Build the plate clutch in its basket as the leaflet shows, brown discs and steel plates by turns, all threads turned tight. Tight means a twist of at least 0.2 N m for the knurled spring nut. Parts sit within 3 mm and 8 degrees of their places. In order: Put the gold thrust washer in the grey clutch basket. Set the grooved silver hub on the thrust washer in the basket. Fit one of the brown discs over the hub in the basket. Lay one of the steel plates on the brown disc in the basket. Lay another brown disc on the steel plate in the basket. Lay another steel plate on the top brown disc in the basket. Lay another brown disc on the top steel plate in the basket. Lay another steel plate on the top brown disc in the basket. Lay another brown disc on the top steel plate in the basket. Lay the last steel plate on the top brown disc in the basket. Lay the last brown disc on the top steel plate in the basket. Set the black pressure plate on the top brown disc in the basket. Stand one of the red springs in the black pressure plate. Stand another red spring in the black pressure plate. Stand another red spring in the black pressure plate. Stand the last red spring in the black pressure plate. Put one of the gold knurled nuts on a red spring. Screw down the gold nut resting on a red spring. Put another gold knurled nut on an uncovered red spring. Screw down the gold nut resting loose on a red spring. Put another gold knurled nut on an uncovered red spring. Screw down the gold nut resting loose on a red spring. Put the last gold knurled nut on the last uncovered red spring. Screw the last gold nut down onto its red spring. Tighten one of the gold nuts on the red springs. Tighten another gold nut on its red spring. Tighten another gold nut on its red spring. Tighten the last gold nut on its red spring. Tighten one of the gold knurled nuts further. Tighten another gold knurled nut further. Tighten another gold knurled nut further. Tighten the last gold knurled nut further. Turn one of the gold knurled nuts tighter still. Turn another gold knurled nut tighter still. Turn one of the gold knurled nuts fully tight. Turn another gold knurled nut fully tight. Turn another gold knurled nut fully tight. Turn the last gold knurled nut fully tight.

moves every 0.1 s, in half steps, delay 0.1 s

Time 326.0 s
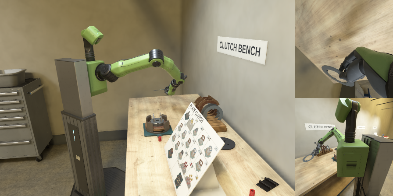C519 R532622659449510585501599489000t515540624i524553625m507553625r490543556e511549580

B500500477
R500498498 B500500464
R501498496 B500500452
B500500442
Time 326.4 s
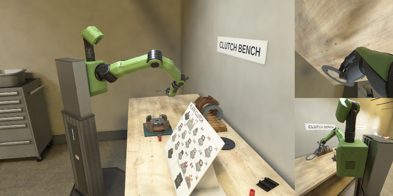C519 R535622648456510589500599489000t515540624i524553625m507553625r490543556e509548573

B500500434
R499500498 B500500427
B500500422
B500500420
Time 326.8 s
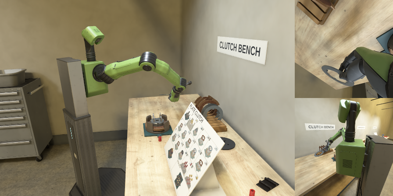C519 R539622618474510596498599489000t515540624i524553625m507553625r490543556e499549551

B500500420
B500500421
B500500424
B500500430
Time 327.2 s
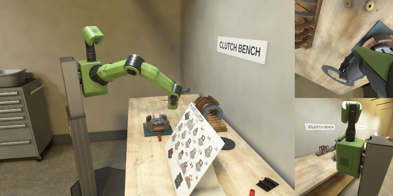C519 R536622583497510599496599490000t515540624i524553625m507553625r490543556e481549527

B500500438
B500500447
R500498503 B500500457
B500500468
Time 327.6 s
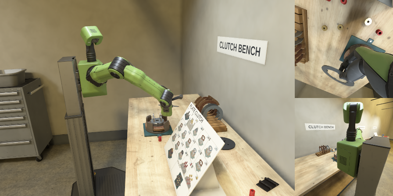C519 R528622558514510599494599491000t515540624i524553625m507553625r490543556e463549512

R500498503 B500500481
hold
R501498506
hold
